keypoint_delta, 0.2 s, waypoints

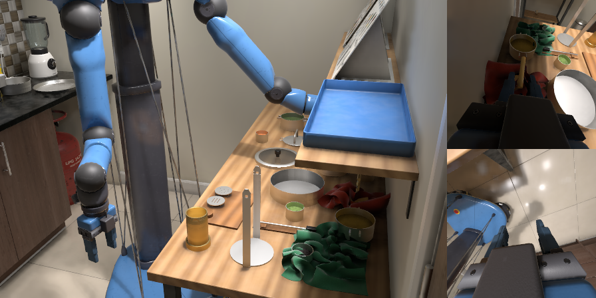R -345 716 949, 0 100 0, -50 0 -87, 59. L 426 617 1231, -28 50 -82, -94 1 33, 28. Base. Camera 740, -1 41 91, 100 2 0

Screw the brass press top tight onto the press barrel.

R500500500 L494511482500501499500501499 B500500500
